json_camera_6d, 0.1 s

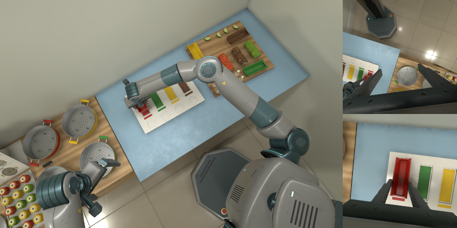R -181 -56 1087, -6 17 98, 87 -47 13, 56. L -242 242 679, 7 26 96, -55 82 -18, 128. Base. Camera 1086, -7 -25 -96
{"right": {"position": [-0.181, -0.056, 1.087], "rotation": [-0.483, -0.867, 0.124, 0.874, -0.469, 0.131], "gripper": 0.056}, "left": {"position": [-0.242, 0.242, 0.679], "rotation": [0.835, 0.514, -0.198, -0.546, 0.819, -0.177], "gripper": 0.128}, "base": [0.000, 0.000, 0.000]}

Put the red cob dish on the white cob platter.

{"right": {"position": [-0.175, -0.046, 1.092], "rotation": [-0.464, -0.885, 0.029, 0.872, -0.451, 0.190], "gripper": 0.046}, "left": {"position": [-0.242, 0.242, 0.679], "rotation": [0.835, 0.514, -0.196, -0.546, 0.819, -0.178], "gripper": 0.128}, "base": [0.000, 0.000, 0.000]}
